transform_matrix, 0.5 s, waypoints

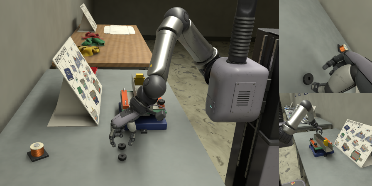R 452 166 61, 0 0 -100, 99 14 0, 23, tips 13 15 104, 12 64 105, 5 36 62, -8 33 55. Base. Camera 480 878 522, -10 -92 -38, -100 9 4
matrix: -0.140 0.990 0.001 0.452 0.990 0.140 0.000 0.166 -0.001 0.001 -1.000 0.061; gripper: 0.023; thumb: 0.013 0.015 0.104; index: 0.012 0.064 0.105; middle: 0.005 0.036 0.062; ring: -0.008 0.033 0.055
base: 0.000 0.000 0.000

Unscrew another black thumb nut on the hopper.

matrix: 0.222 0.975 0.003 0.452 0.975 -0.222 0.002 0.124 0.002 0.002 -1.000 0.148; middle: 0.005 0.037 0.062; ring: -0.008 0.034 0.055
